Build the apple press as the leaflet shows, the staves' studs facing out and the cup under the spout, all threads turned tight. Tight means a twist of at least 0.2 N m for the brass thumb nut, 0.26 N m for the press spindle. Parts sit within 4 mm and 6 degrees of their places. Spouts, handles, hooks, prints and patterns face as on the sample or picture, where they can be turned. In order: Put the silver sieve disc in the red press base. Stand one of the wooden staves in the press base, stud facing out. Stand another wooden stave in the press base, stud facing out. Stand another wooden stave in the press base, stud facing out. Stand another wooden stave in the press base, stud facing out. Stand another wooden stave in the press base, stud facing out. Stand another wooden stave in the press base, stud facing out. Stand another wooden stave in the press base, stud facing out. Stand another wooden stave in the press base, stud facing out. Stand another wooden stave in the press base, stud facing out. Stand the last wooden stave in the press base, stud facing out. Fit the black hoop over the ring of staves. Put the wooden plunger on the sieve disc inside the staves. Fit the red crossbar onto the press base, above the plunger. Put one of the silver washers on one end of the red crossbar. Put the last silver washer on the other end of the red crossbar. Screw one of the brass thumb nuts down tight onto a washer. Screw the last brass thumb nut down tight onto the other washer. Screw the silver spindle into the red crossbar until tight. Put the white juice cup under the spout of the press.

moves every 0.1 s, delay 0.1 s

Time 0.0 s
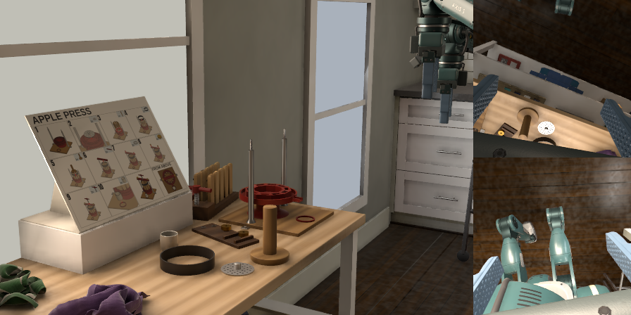C512 R634569662501600500536499593110e691535705 L604545599500600500465500406110e632521536

hold
R500498500 L500498500
R500494500e500494500 L500494500e500494500
R500488500e500487500 L500488500e500487500
R500482500e500481500 L500482500e500481500
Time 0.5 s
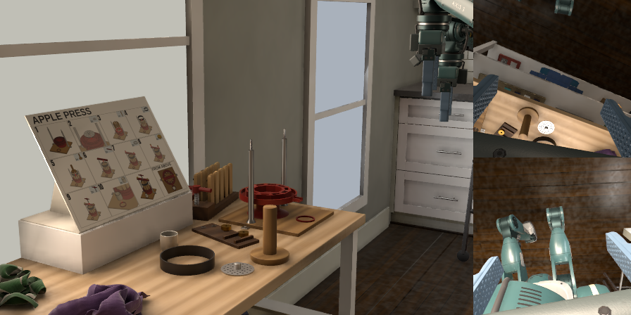C512 R634566662501600500536499593110e691533704 L604542599500600500465500406110e632519536

R500477500e500479499 L500476500e500479501
R500473500e499477499 L500473500e500478503
R500475500e500478499 L500476500e500478501
R500478500e500478500 L500478500e500478500
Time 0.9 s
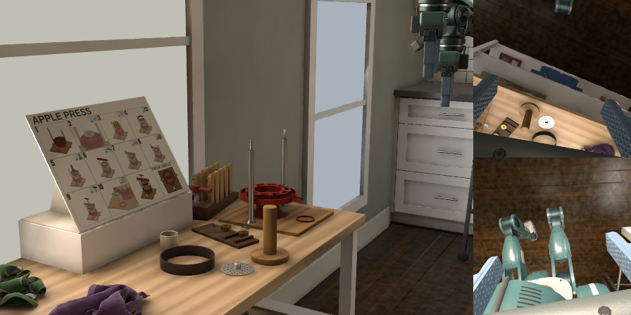C512 R634556662501600500536499593110e691523704 L604532599500600500465500406110e632510537

R500479500e500478500 L500479500e500478499
R500479500e500478500 L500478500e500478500
R500479500e500479500 L500479500e500479500
R500478500e500479500 L500478500e500479500
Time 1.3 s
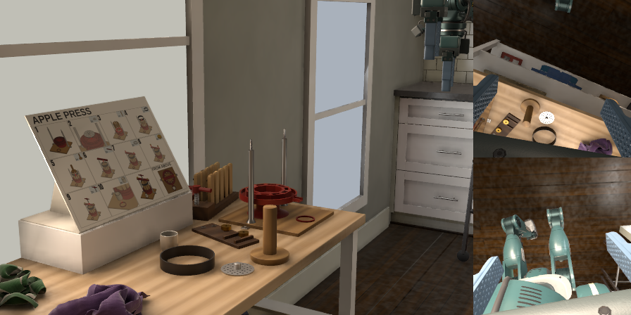C512 R634547662501600500536499593110e691514704 L604523599500600500465500406110e632501537

R500478500e500479500 L500478500e500479500
R500479500e500479500 L500479500e500479500
R500480500e500479500 L500480500e500479500
R500481500e500479500 L500481500e500479499
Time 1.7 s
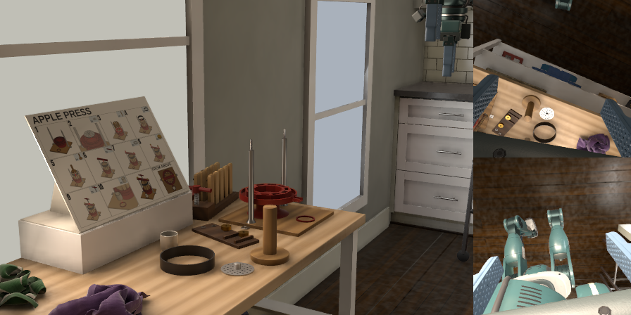C512 R634538662501600500536499593110e691506704 L604514599500600500465500406110e632492537

R500479500e500479500 L500480500e500479499
R500479500e500479500 L500479500e500479499
R500479500e500479501 L500479500e500479499
R500484500e500480501 L500483500e500479498
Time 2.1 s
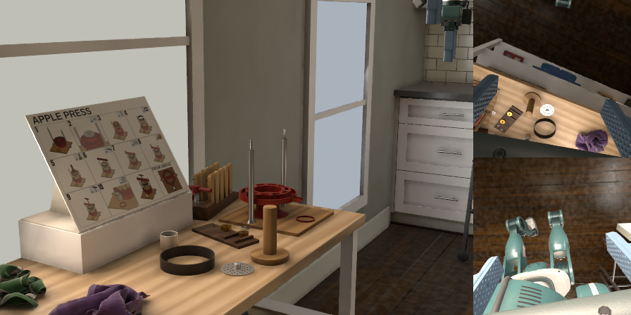C512 R634530662501600500536499593110e691497704 L605505599500600500465500406110e632483537

R500488500e501484502 L500489500e500483497
Re500491501 L500495500e500491498
hold
L500499500
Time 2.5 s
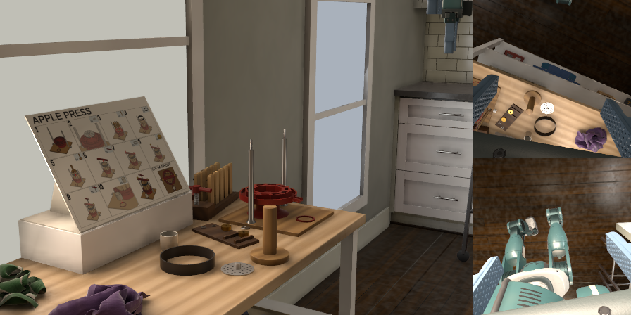C512 R634527662501600501536499593110e691492705 L604502599500600500465500406110e632479536

hold
hold
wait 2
L498500501501501500500
L496501502502502501500
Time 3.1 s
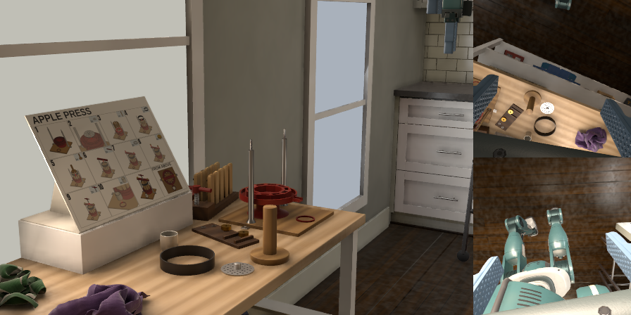C512 R634527662501600500536499593110e691493705 L605502599500600500465500406110e631479536

L494502503503504502500
L493502503503506503500e500500497
L491503504504507503500e501500496
L489503505505508504500e500501495
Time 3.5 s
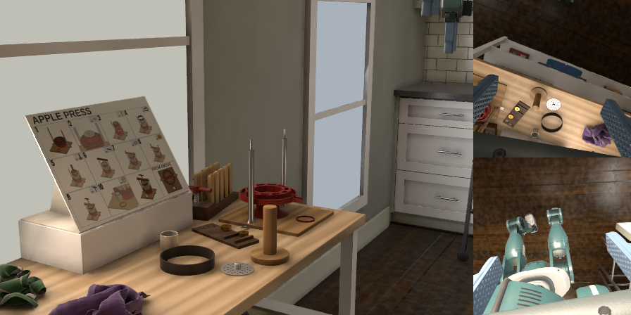C512 R634527662501600500536499593110e691492705 L602503600497600504460502408110e631479535

L486503506506509505500e498502494
L484503507507511506500e497502493
L482503508507512507500e497503493
L481503508507513509500e497503492
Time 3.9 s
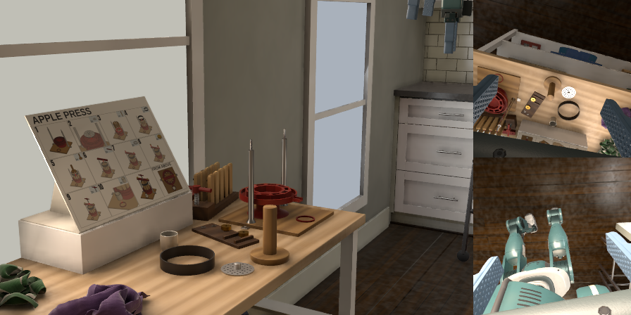C512 R634527662501600500536499593110e691492705 L596504603491599514446507416110e630480532

L479503508507515510500e497504491
L477502509508517512500e497504490
L475501509508518514500e496504489
L475500509507518516500e496504488
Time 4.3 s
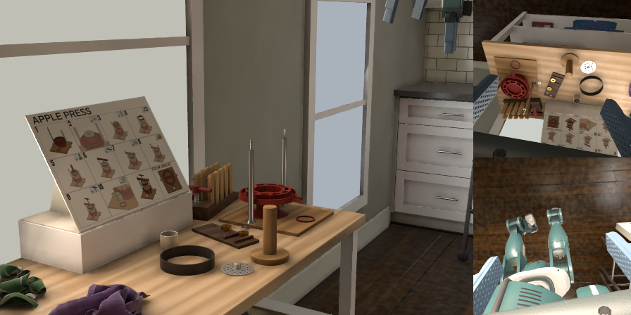C512 R634527662501600500536499593110e691493705 L587506606480594528428505431110e628482528

L474499509507519517500e496505488
L473498510507521519500e496506487
L472496509506521521500e496507487
L472495508505522524500e496507486
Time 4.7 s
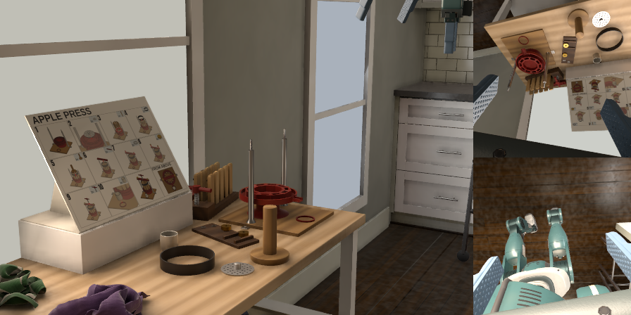C512 R634527662501600500536499593110e691492705 L577505609469586541413492451110e627483524

L473493508504522526500e496508485
L474491508504522529500e496508485
L475489507503522531500e496509484
L478487505502521533500e496510484
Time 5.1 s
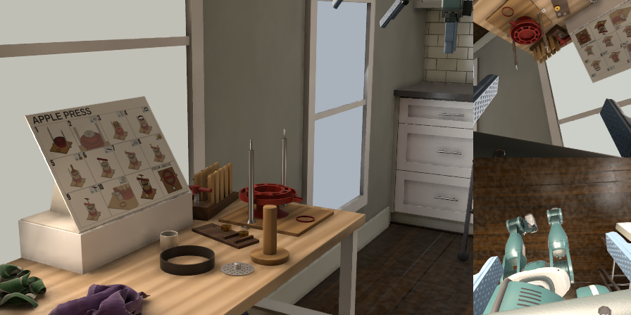C512 R634527662501600500536499593110e691492705 L564502613454566560412456482110e625488517

L480485504501520536500e496511484
L483484503500519538500e496511484
L486483502499518540500e496512484
L490482501499516542500e497512484
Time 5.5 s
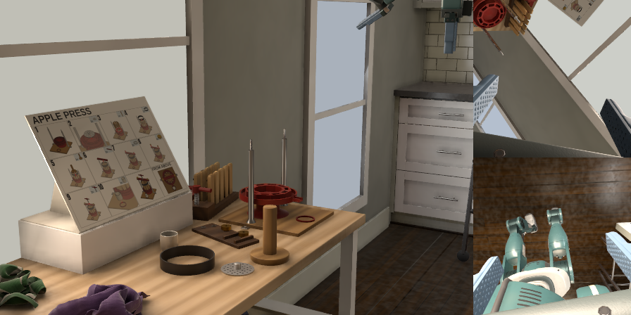C512 R634527662501600500536499593110e691492705 L556496615446539574444417504110e623492510

L494480499499514544500e497513484
L496478497499512548500e495515484
L498477496500510552500e492518485
L499479496500508552500e489519488
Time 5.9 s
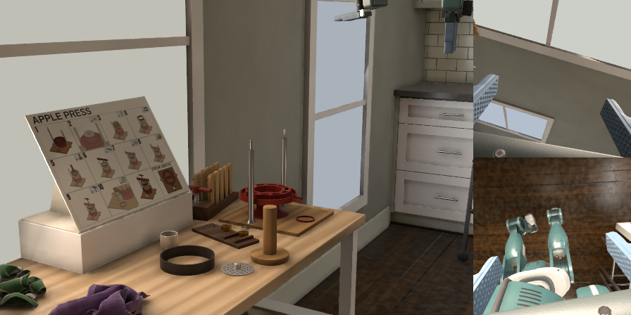C512 R634527662501600500536499593110e691492705 L554487614447505584509401512110e621499504

L501485497499506547500e487518492
L504491498499505542500e487517495
L506497499498505538500e487516497
L506504498496505536500e487517497
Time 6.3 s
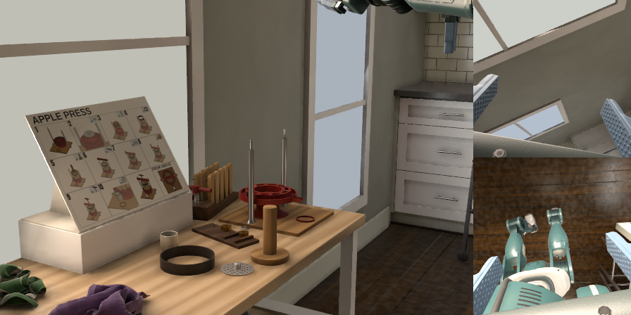C512 R634527662501600500536499593110e691493705 L555482613461476589569428511110e616506501

L504511495494504535500e488518496
L500519492493502534500e489519494
L496526489491500534500e491519494
L492533487489499533500e492520493
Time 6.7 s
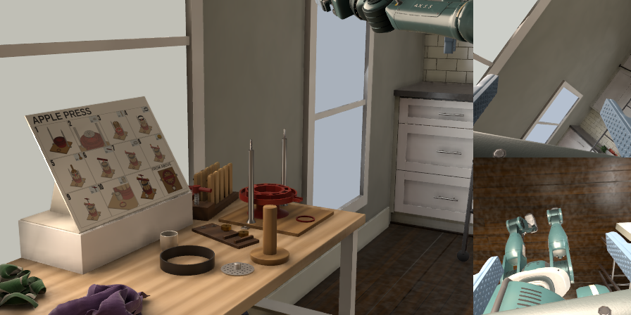C512 R634527662501600500536499593110e691492705 L556486611477470593593466512110e612512500

L489539485487498532500e494519493
L487545484485498532500e495519492
L487551483484498531500e496520492
L487555481483499529500e497520492
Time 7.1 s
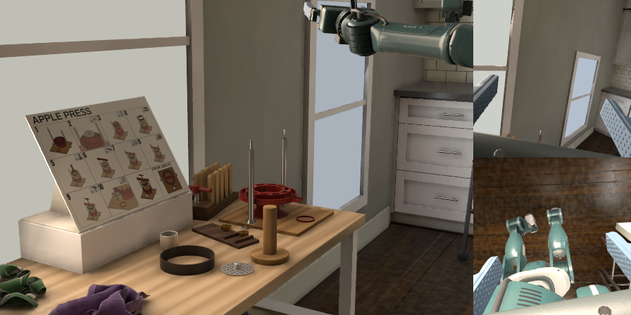C512 R634527662501600500536499593110e691492705 L551505604488482598597520516110e609522496

L487559480481500527500e498519493
L487562477479501526500e499517493
L487566474478502524500e500517493
L487568470477503522500e501516493
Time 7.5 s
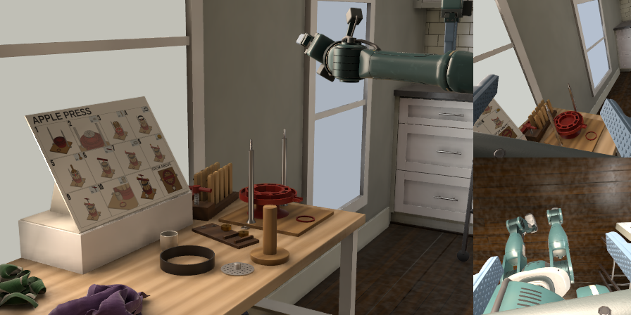C512 R634527662501600500536499593110e691492705 L546526597491502600584554507110e609528493

L488568467477504520500e502515493
L489567463476504518500e503514493
L490568459476504516500e505513492
L492567456475505514500e504513493
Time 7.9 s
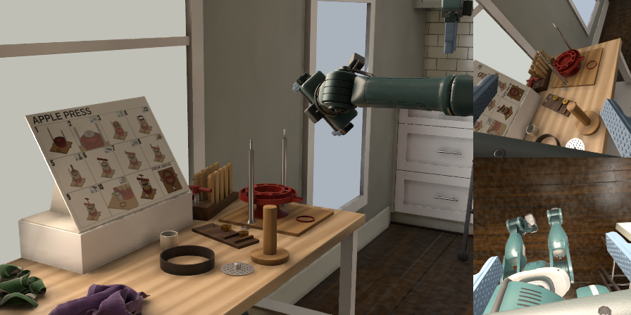C512 R634527662501600500536499593110e691492705 L541554583491532594564574481110e610535490

L494563454475506512500e505512493
L495561451475506510500e506512493
L497557449476506508500e505511494
L498552447477506506500e506509494
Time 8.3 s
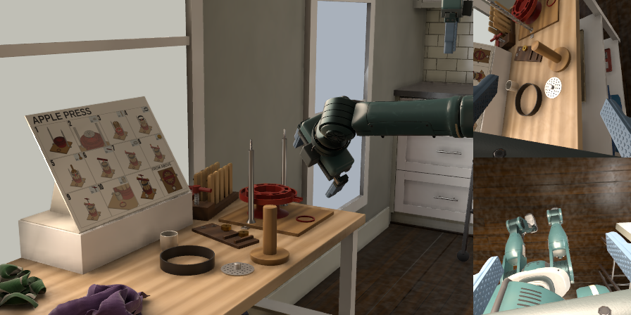C512 R634527662501600500536499593110e691493705 L539584561489565576547570447110e612541487

L501549446477506505500e506508494
L503544446478506504500e506508494
L505540447479506502500e505508495
L505534448480506501500e504507496
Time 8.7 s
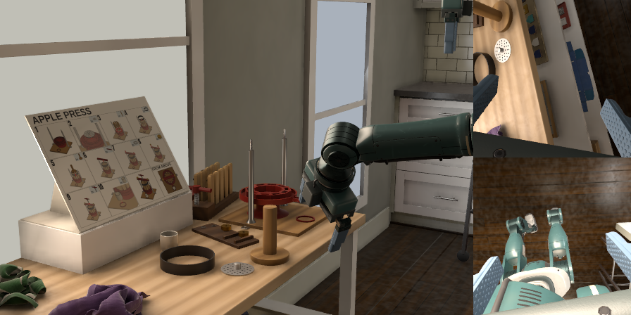C512 R634527662501600500536499593110e691492705 L540604538490585552537552423110e615545484

L506530450481505500500
L507526453482505500500
L508523456483504499500
L508519459485504499500
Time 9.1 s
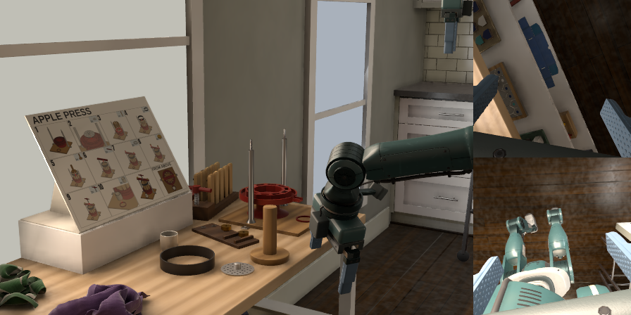C512 R634527662501600500536499593110e691492705 L543616518494596529530529409110e617547482

L508515463487504499500
L507513466488503498500
L507510471490503498500
L506508476491502498500
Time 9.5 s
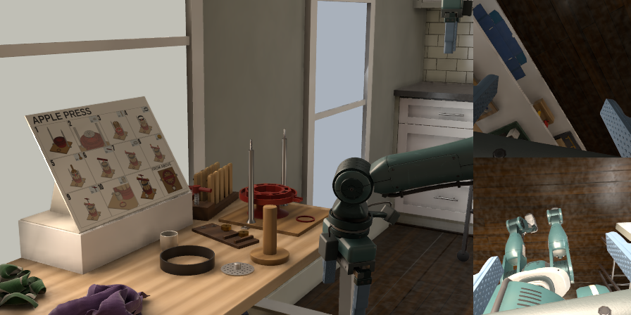C512 R634527662501600500536499593110e691492705 L546622503497599511526511404110e619548481

L506506480493502499500
L504504484494501499500
L503503489496501499500
L502502494
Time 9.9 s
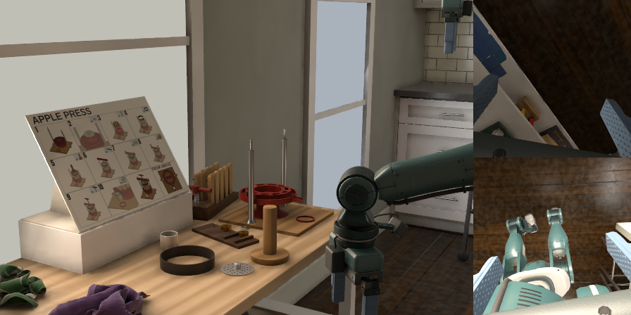C512 R634527662501600500536499593110e691492705 L548625495499600501524501403110e619548481

L501501497
hold
hold
hold
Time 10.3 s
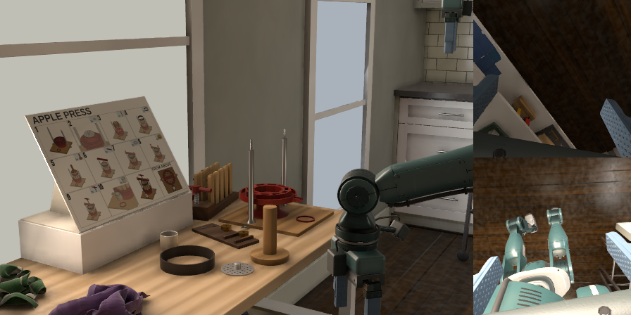C512 R634527662501600500536499593110e691492705 L549625494500600500524501403110e620548481

L500512501499500500460
L500525501499500500460
L500530500500500500460
L499525500500500500460
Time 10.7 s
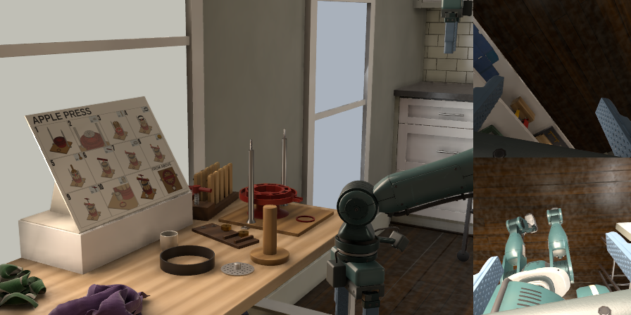C512 R634527662501600500536499593110e691492705 L549633494500600500524500403091e617549482

L500515500500500500460
L500505501500500500460
L500500500500500500464
hold
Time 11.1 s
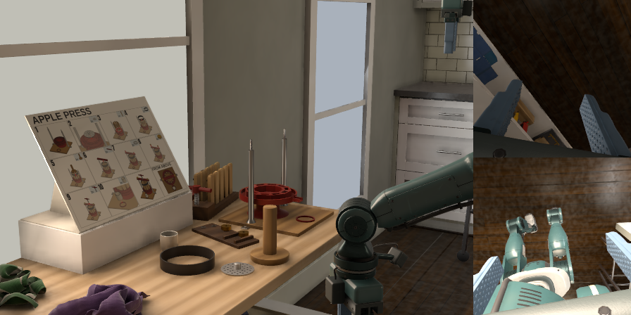C512 R634527662501600500536499593110e691492705 L549637494500600500524500403055e616550483

hold
L500500500 B501499500
B504496499
B508492497
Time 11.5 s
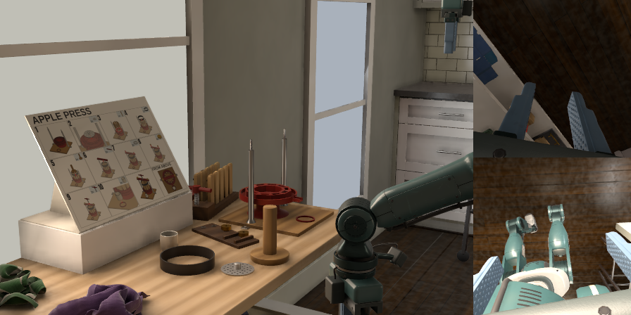C512 R633527662501600501536499593110e691492705 L548637495500600500524500403037e615550484

B512488496
B516483495
B519479493
B523475492
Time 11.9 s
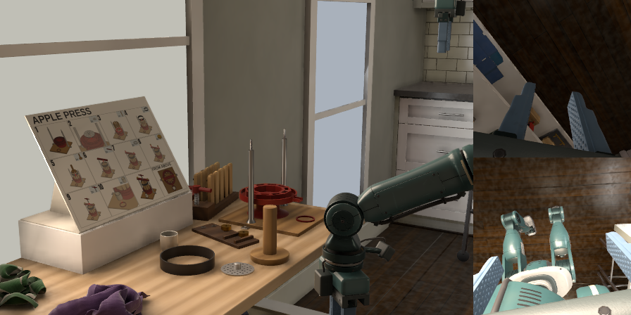C512 R631527672501600501537499593110e689492714 L543637505500600500522500402037e610550493

B526472491
B529469490
B532466489
B533464489
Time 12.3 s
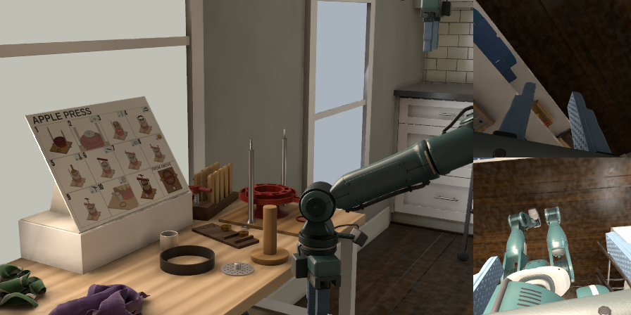C512 R627527690501600500540499592110e686492730 L534637525500600500519500402037e601550512

B535462488
B536461487
B538460487
B538460487
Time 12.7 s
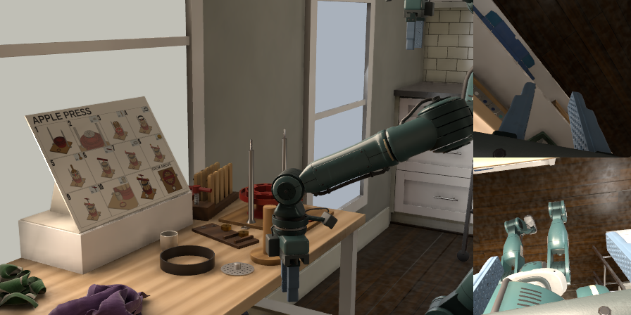C512 R623527710501600500543499590110e684492745 L525637548500600500516500401037e593550530

B537460487
B536461488
B535462488
B534464488
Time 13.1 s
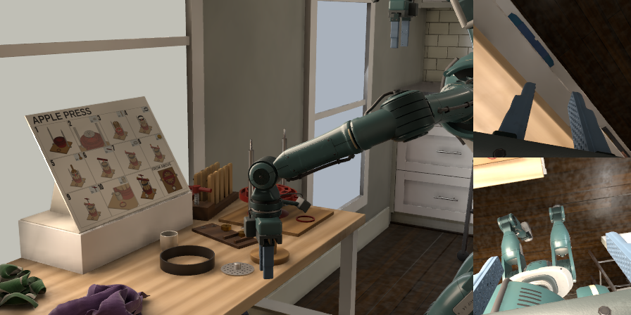C512 R618527736501600500547499589110e680492772 L514637579500600500512500401037e579550560

B532466489
B530468490
B527471491
B524475492
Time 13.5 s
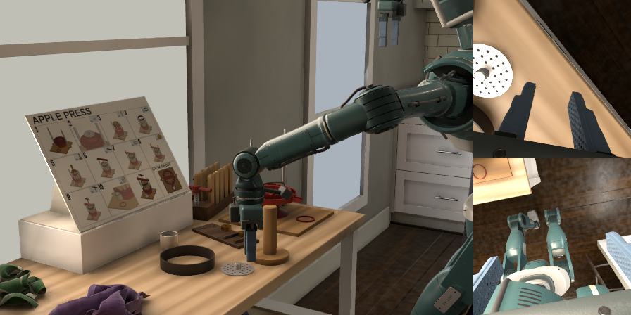C512 R615527756501600500549499587110e678492789 L507637602500600499509499400037e571550581

B521478493
B517482494
B513486495
B509491497
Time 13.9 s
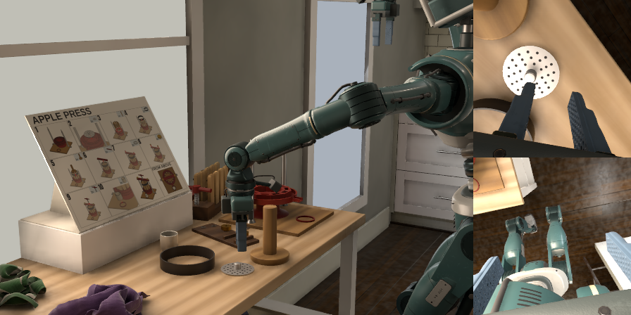C512 R614527767501600500551500586110e678492799 L503637615500600499507499400037e567550593

B505495499
hold
hold
hold
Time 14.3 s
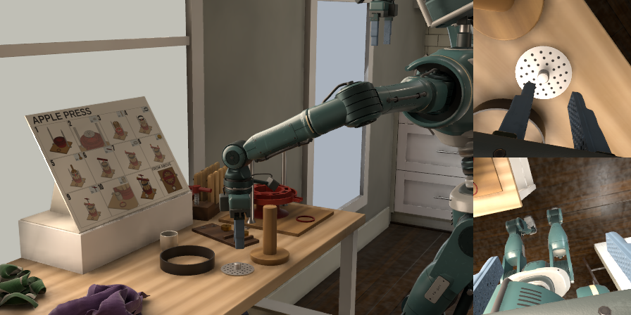C512 R614527769501600500551499586110e677492801 L502637617500600499507499400037e566550595

hold
hold
L499510503
L498521505500501500500
L497529507
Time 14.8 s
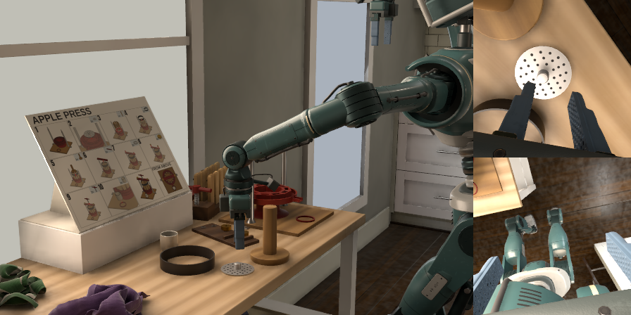C512 R614527768501600500551499586110e677492801 L502639617500600500507500400037e564551597

L497529507501501500500
L498525505
L499519502e495511507
L500510500e500508501
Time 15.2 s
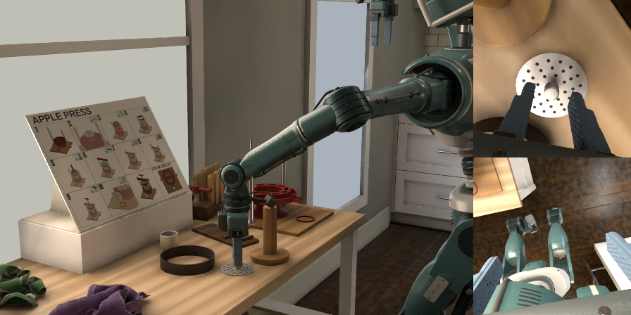C512 R614527768501600500551499586110e677492801 L501650620500600500506500400037e560555602

hold
hold
L500500501500500500464
hold
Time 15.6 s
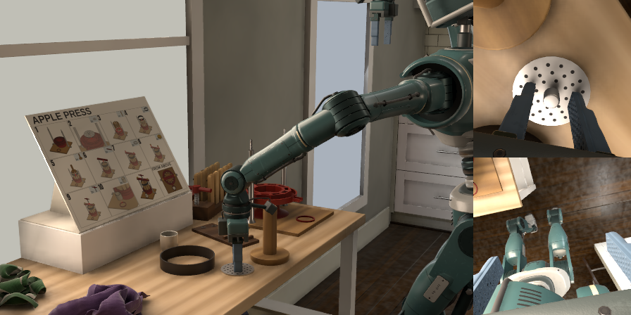C512 R614527768501600500551499586110e677493801 L501652620500600500506500400037e561556602

L500500500
hold
hold
hold
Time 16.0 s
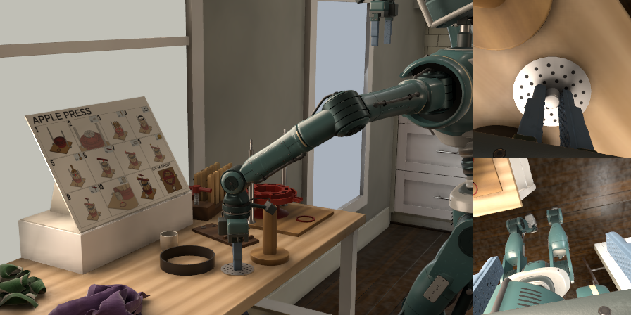C512 R614527768501600500551499586110e677493801 L501652620500600500506500400015e561556602

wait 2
L500487501500501500500
L501473504
L503460511500502500500
L506453517500504500500
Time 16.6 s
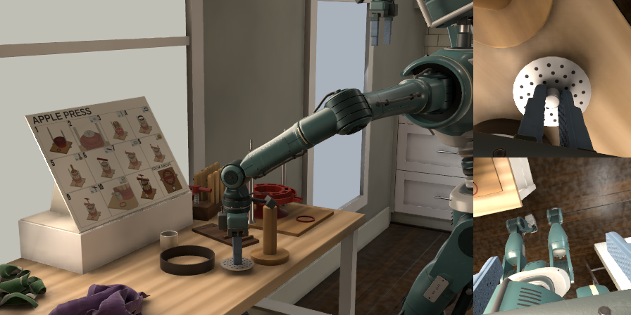C512 R614527768501600500551499586110e677493801 L501645621500600500505500400015e563553598

L508449521500505500500
L508450522499505500500
L509454527499506500500
L511461532500506500500
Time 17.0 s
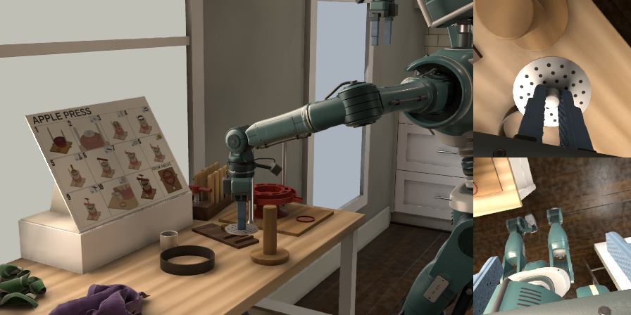C512 R614527768501600500551499586110e677493801 L504627628500600500499500400015e567550594

L515476540500506499500
L518490548500505499500
L519499553500505500500e484491519
L519501553501505500500e483493520
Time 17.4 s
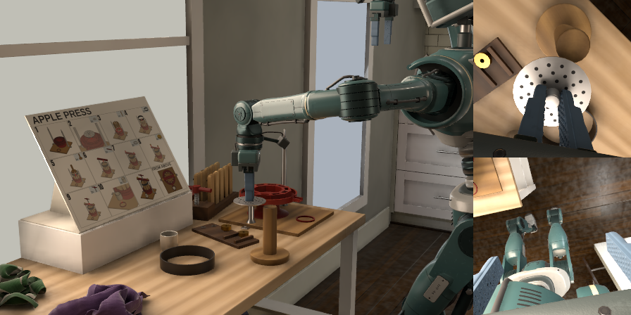C512 R614527768501600500551499586110e677493801 L510616647500600499490499401015e563546598

L518501552501505500500e483494522
L519502552500505499500e481494527
L519502552500505500500
L519502552500505500500
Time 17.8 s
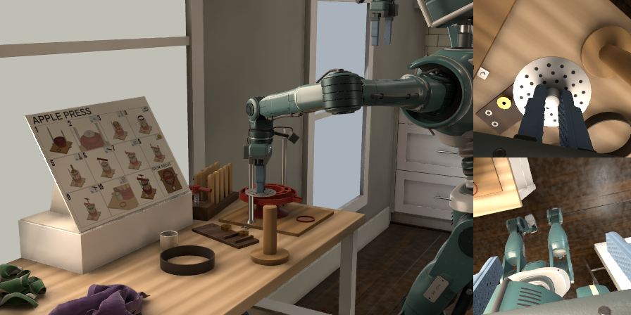C512 R614527768501600500551499586110e677493801 L518616670500600499482499402015e555544610

L519502552501505500500
L518502553501505500500
L514502554500506500500
L508502554500506500500
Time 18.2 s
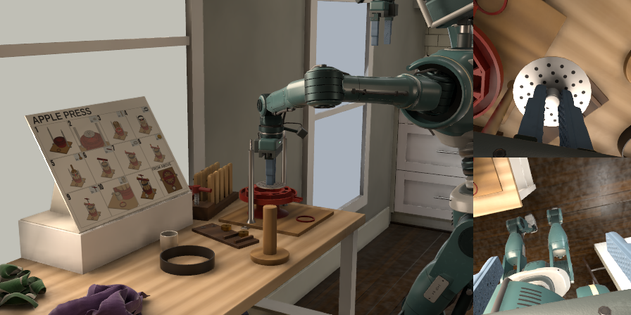C512 R614527768501600500551499586110e677493801 L525617692500600500475500403015e548543626

L501504554500505500500e488500552
L497507554501505500500e492501552
L494511553501505500500
L495514548500504500500
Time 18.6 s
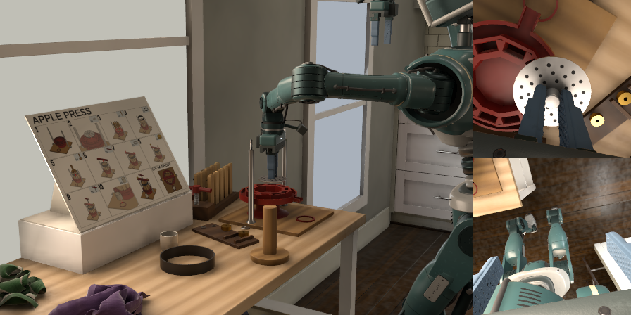C512 R614527768501600500551499586110e677492801 L525619712500600500468500405015e544543642

L496515537500503500500
L497515522501502501500
L498510509501501501500
hold
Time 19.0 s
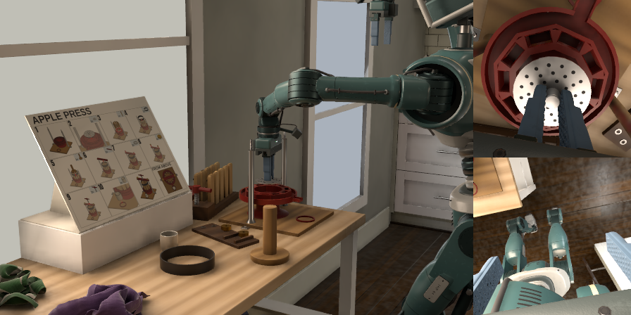C512 R614527768501600500551499586110e677493801 L524626728500600500464500407015e544549659

L500500500
hold
hold
L500502499
L500505498500500499500
